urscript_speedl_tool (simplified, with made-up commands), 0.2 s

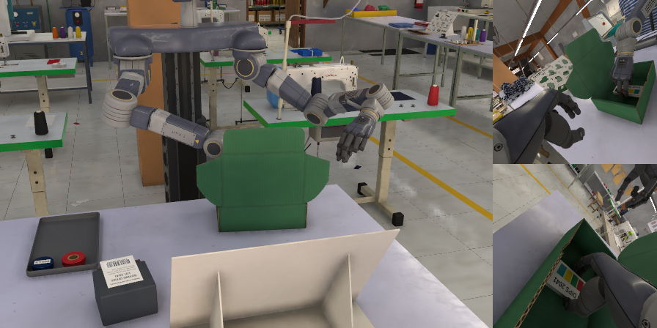R 31 708 1436, 2 98 -17, 100 0 10, 50, tips 15 16 124, 24 81 125, 6 81 125, -10 43 56, -22 42 51. L 293 558 1483, -29 93 -23, 46 34 82, 25, tips 15 -26 125, 24 -67 125, 7 -67 125, -10 -40 66, -22 -39 60. Base. Camera 732, 0 36 93, 100 0 0

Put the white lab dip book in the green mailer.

right: speedl(in_tool([0.003, 0.000, 0.007, 0.00, 0.00, 0.00]), a=5)
right: rq_move(161)
right: set_thumb([0.000, -0.030, 0.001])
right: set_index([0.004, 0.015, -0.004])
right: set_middle([0.004, 0.017, 0.002])
right: set_ring([0.000, 0.000, 0.000])
right: set_little([0.000, 0.000, 0.000])
left: speedl(in_tool([0.000, 0.000, 0.000, 0.00, 0.00, 0.00]), a=5)
left: rq_move(188)
left: set_thumb([0.000, 0.000, 0.000])
left: set_index([0.000, 0.000, 0.000])
left: set_middle([0.000, 0.000, 0.000])
left: set_ring([0.000, 0.000, 0.000])
left: set_little([0.000, 0.000, 0.000])
set_base([0.000, 0.000, 0.00])
